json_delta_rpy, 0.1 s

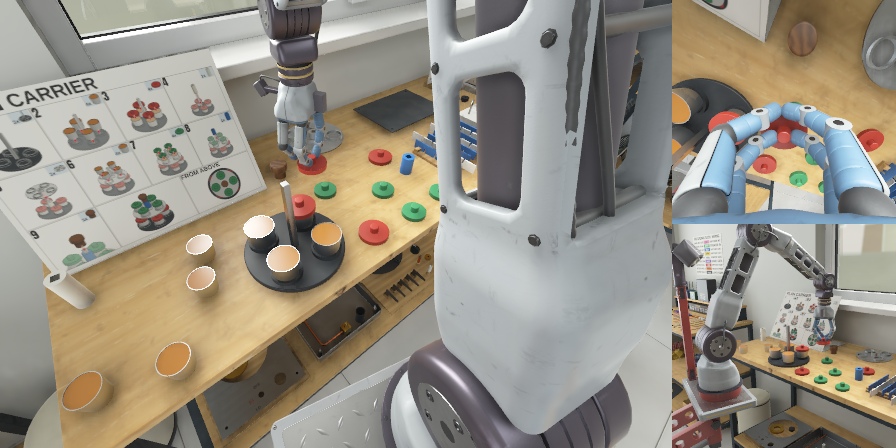R 804 16 109, 0 -1 -100, 68 -74 1, 0, tips 19 -9 144, 18 5 143, -18 14 146, -18 -15 146. Base. Camera 304 159 462, 62 -26 -74, -39 -92 0

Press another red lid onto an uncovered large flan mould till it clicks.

{"arm": {"position": {"x": -9.6, "y": 19.0, "z": 6.7}, "rotation": {"roll": 0.1, "pitch": -0.2, "yaw": 3.6}}}
